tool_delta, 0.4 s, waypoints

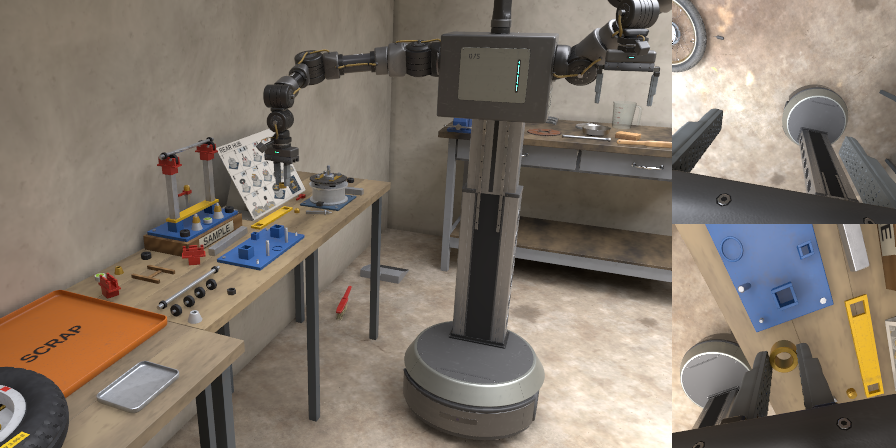R -182 584 1969, 0 100 0, -85 0 53, 25. L 728 246 1551, 0 100 0, -93 0 38, 110. Base. Camera 785, 0 35 94, 100 0 0

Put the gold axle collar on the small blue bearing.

R498500499501500500476 L499500500500500500500 B374501492
